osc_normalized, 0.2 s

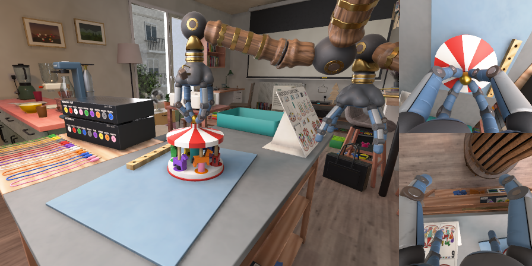R 408 11 130, 0 0 -100, 0 100 0, 195, tips 0 -110 179, 109 0 179, 0 109 179, -109 0 179. L 447 542 197, 0 0 -100, -45 89 0, 25, tips 0 23 178, 23 0 178, 0 -22 179, -22 0 179. Base. Camera -259 548 346, 96 -3 -28, -3 -100 0

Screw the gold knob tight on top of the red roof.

[0.000, 0.000, 0.000, 0.000, 0.000, 0.000, -1.00, 0.000, 0.000, 0.000, 0.000, 0.000, 0.000, 0.000, 0.000, 0.000, 0.000, 0.000, 0.000, 0.000, -0.001, 0.003, 0.000, 0.000, 0.000, 0.70, 0.000, 0.022, 0.003, 0.025, -0.001, -0.003, 0.003, -0.022, -0.003, -0.022, -0.006, -0.002, 0.000, 0.000, 0.000]
